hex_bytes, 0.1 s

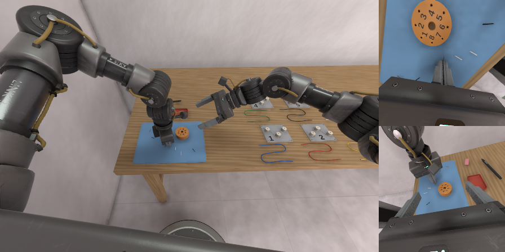R 43 426 414, -85 53 -4, -5 0 100, 110. L -94 545 359, 0 100 0, 28 0 -96, 1. Camera 1360, 0 77 64, 100 0 0

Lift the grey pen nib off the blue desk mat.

80F80D8318008008005D180A7F97817F0827800FFF
